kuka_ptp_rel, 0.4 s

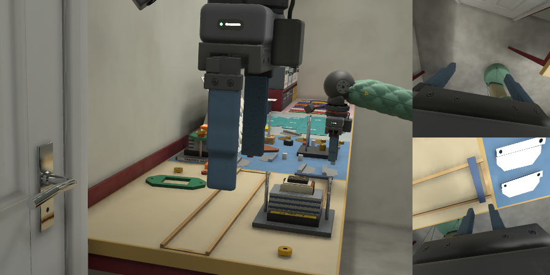R joints 114 93 -101 110 -86 103 20, 559 -679 80, 0 1 -100, -6 -100 -1, 33. L joints -7 125 23 108 128 -91 28, 605 468 322, 0 0 -100, 0 -100 0, 110. Torso joints 479. Base. Camera 518 893 422, 26 -95 -19, -96 -27 4

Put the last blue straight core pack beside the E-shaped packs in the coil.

R: PTP_REL {A1 6.20, A2 0.63, A3 -7.28, A4 0.00, A5 -1.02, A6 -0.99, A7 -1.11}
